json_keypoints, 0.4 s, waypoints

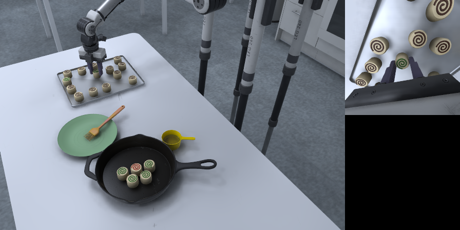R 648 -280 783, 0 0 -100, -71 70 0, 36. Base. Camera 921 905 1590, -37 -63 -68, -87 50 0
{"arm": {"points": [647.9, -279.9, 903.4, 668.0, -299.2, 783.4, 628.3, -260.2, 783.4]}, "base": [0.0, 0.0, 0.000]}

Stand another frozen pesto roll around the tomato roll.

{"arm": {"points": [649.0, -257.8, 963.4, 669.3, -276.9, 843.4, 629.7, -237.9, 843.4]}, "base": [0.0, -0.3, 0.000]}
